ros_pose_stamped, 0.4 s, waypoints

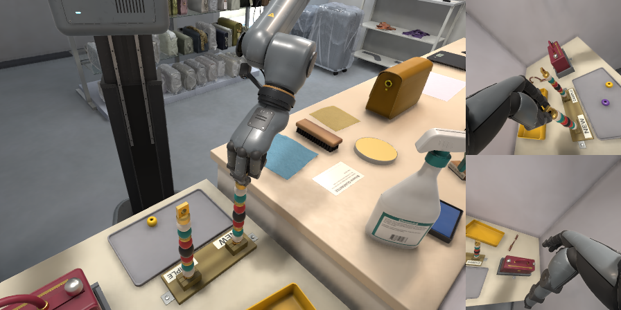R 549 -130 551, 0 0 -100, 100 0 0, 96, tips 17 -13 122, 29 106 123, 6 107 125, -18 107 121. L 584 233 244, -1 0 -100, -68 73 1, 6, tips 17 -33 124, 24 -56 126, 6 -54 124, -13 -41 61. Base. Camera 977 97 606, -76 22 -61, 24 97 4
right_pose: {position: {x: 0.5494, y: -0.1302, z: 0.5508}, orientation: {x: -0.707, y: -0.707, z: 0.000, w: 0.000}}
right_gripper: {position: 0.0960}
right_thumb: {thumb_x: 0.0168, thumb_y: -0.0127, thumb_z: 0.1219}
right_index: {index_x: 0.0291, index_y: 0.1060, index_z: 0.1235}
right_middle: {middle_x: 0.0056, middle_y: 0.1070, middle_z: 0.1246}
right_ring: {ring_x: -0.0180, ring_y: 0.1068, ring_z: 0.1211}
left_pose: {position: {x: 0.5836, y: 0.2325, z: 0.2438}, orientation: {x: 0.366, y: -0.931, z: -0.002, w: 0.003}}
left_gripper: {position: 0.0058}
left_thumb: {thumb_x: 0.0175, thumb_y: -0.0328, thumb_z: 0.1243}
left_index: {index_x: 0.0243, index_y: -0.0564, index_z: 0.1255}
left_middle: {middle_x: 0.0056, middle_y: -0.0539, middle_z: 0.1240}
left_ring: {ring_x: -0.0133, ring_y: -0.0411, ring_z: 0.0609}
base: {forward: 0.0000, left: 0.0000, turn_left: 0.000}

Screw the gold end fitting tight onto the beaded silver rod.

right_pose: {position: {x: 0.5492, y: -0.1299, z: 0.5508}, orientation: {x: -0.707, y: -0.707, z: 0.000, w: 0.000}}
left_pose: {position: {x: 0.5827, y: 0.2309, z: 0.2444}, orientation: {x: 0.129, y: -0.992, z: 0.002, w: 0.006}}
left_gripper: {position: 0.0000}
left_thumb: {thumb_x: 0.0165, thumb_y: -0.0360, thumb_z: 0.1232}
left_index: {index_x: 0.0243, index_y: -0.0519, index_z: 0.1242}
left_middle: {middle_x: 0.0056, middle_y: -0.0541, middle_z: 0.1243}
left_ring: {ring_x: -0.0133, ring_y: -0.0404, ring_z: 0.0640}
